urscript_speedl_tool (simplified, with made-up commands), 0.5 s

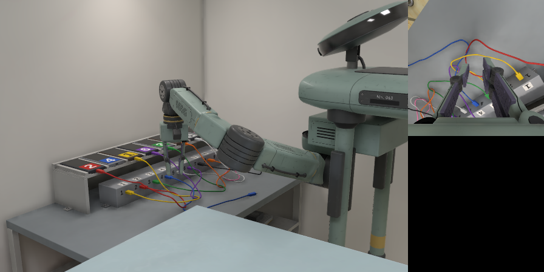R -100 431 1358, -1 100 -1, -98 -1 -19, 26. Base. Camera 570, 0 23 97, 100 2 0

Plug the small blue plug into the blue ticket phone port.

speedl(in_tool([-0.039, -0.164, 0.046, 0.00, 0.00, 0.74]), a=5)
rq_move(200)
set_base([0.000, 0.000, 0.000])
